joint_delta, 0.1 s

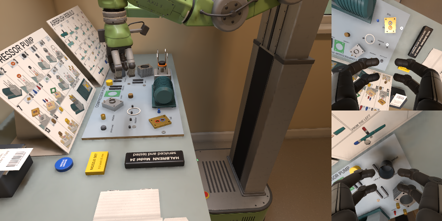R joints 1 8 43 41 143 112 -98, 564 -204 884, 0 0 -100, -50 -87 0, 44, tips 18 -30 131, 18 29 131, -18 30 130, -18 -30 130. L joints 6 -16 72 57 121 147 45, 490 238 1010, 0 0 -100, -34 94 0, 30, tips 18 23 131, 18 -23 130, -18 -23 130, -18 23 130. Torso joints 820. Base. Camera 390 846 1278, -4 -83 -55, -100 5 0

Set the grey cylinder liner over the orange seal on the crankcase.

R499503493499504492505500i500500500m500499500r500501500 L500500500500500500500501t500500500i500500500m500500500r500500500 B500500500
